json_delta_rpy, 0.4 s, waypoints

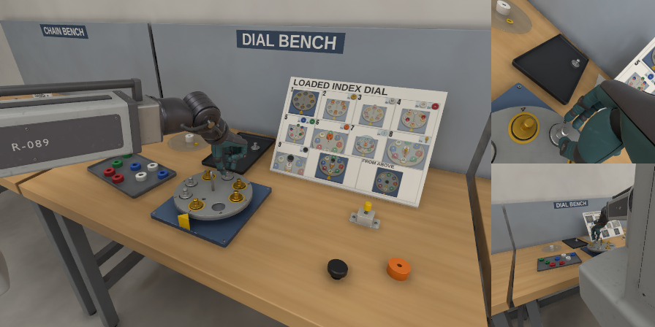R 621 -176 78, 0 0 -100, 100 4 0, 22, tips 15 31 121, 24 68 123, 7 66 123, -8 30 75, -18 31 68. Base. Camera 41 -588 494, 74 45 -50, 50 -86 -3

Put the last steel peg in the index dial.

{"arm": {"position": {"x": 64.5, "y": 13.5, "z": 25.3}, "grip": 0.24, "thumb": {"thumb_x": 0.0, "thumb_y": -1.7, "thumb_z": 0.0}, "index": {"index_x": 0.1, "index_y": -1.3, "index_z": -0.2}, "middle": {"middle_x": 0.0, "middle_y": -0.5, "middle_z": -0.1}, "ring": {"ring_x": -0.1, "ring_y": 1.4, "ring_z": 2.5}, "little": {"little_x": 0.0, "little_y": 1.7, "little_z": 3.5}}, "base": {"forward": 0.1, "left": 0.0, "turn_left": 0.0}}
